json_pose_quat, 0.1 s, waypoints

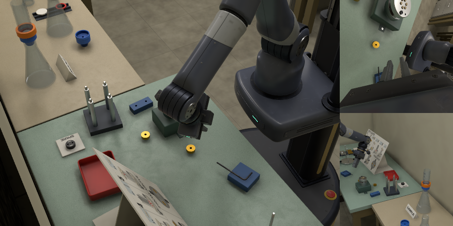R 382 153 135, -47 -34 -81, -51 -65 56, 22. Base. Camera 741 886 1009, -24 -66 -72, -93 36 -2
{"arm": {"position": [0.382, 0.153, 0.135], "rotation": [0.253, 0.892, -0.334, -0.169], "gripper": 0.022}, "base": [0.000, 0.000, 0.000]}

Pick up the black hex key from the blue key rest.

{"arm": {"position": [0.393, 0.186, 0.130], "rotation": [0.224, 0.871, -0.397, -0.183]}, "base": [0.000, 0.001, -0.001]}
